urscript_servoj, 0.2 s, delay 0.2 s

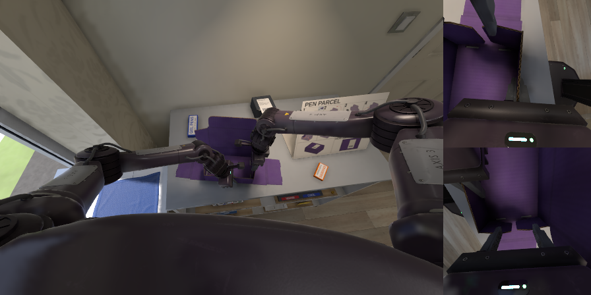R joints 81 26 -117 87 -59 -8 62, 466 -120 861, 3 0 -100, 100 -1 3, 67. L joints 47 26 -88 86 -44 -19 41, 383 -37 804, 1 -44 -90, -100 0 -1, 3. Torso joints 841. Base. Camera 121 6 1537, 52 4 -85, 8 -100 0
servoj([1.4205, 0.4464, -2.0335, 1.5177, -1.0257, -0.1353, 1.0783]) # right
rq_move(101) # right
servoj([0.8146, 0.4558, -1.5428, 1.5049, -0.7762, -0.3286, 0.7113]) # left
rq_move(249) # left
set_torso([0.841])
set_base([0.000, 0.000, 0.0000])

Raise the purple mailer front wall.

servoj([1.4079, 0.4426, -2.0378, 1.5083, -1.0236, -0.1216, 1.0722]) # right
rq_move(97) # right
servoj([0.8178, 0.4479, -1.5388, 1.4852, -0.7972, -0.3133, 0.7179]) # left
rq_move(195) # left
set_torso([0.840])
set_base([0.000, 0.000, 0.0001])
